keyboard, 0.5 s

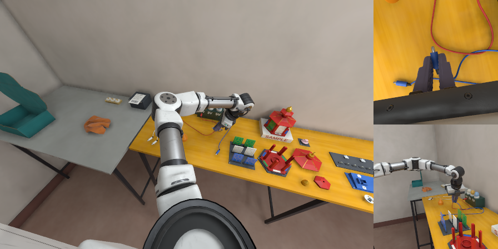R 169 568 513, -39 91 14, 34 0 94, 11. Camera 653, 0 72 69, 100 0 0

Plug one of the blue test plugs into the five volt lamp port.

> d8 f4 w29 i1 e34 j1 x10
